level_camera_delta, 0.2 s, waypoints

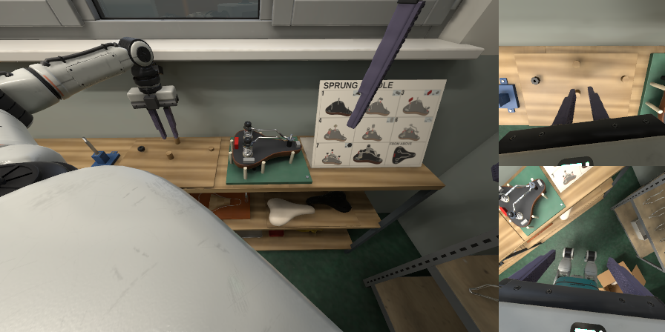R 194 114 152, 0 100 0, 75 0 -67, 128. L -296 369 511, 0 100 -1, 99 1 16, 30. Base. Camera 467, 0 73 69, 100 0 0

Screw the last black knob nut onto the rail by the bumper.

R500500500500500500500 L445516501501493500500
